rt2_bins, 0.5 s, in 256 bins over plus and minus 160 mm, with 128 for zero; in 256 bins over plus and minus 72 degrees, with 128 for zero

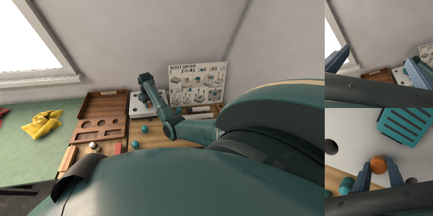R 553 -217 871, 3 -1 -100, 28 -96 2, 30. L 424 144 1418, 80 -57 -18, -59 -71 -38, 110. Base. Head -32 50. Camera 95 -40 1419, 54 -33 -77, -52 -85 0

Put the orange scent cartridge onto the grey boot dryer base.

0 128 128 128 128 128 128 157 128 128 128 128 128 128 0 128 128 128 128 128
